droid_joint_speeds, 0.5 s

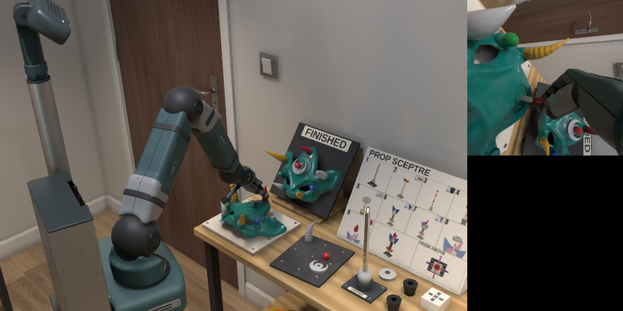R joints -34 39 112 -24 -54, 580 325 878, 63 -17 -76, 28 96 2, 0, tips 12 37 123, 16 60 125, 6 45 62. Torso joints 613. Base. Camera -229 -1191 1906, 38 81 -46, 89 -45 -6

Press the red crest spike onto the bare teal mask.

[0.00, 0.02, -0.03, 0.02, 0.00, 1.00, 0.000, 0.000, 0.000, 0.000, 0.000, 0.000, 0.000, 0.000, 0.000, 0.000, 0.000, 0.000, 0.000]
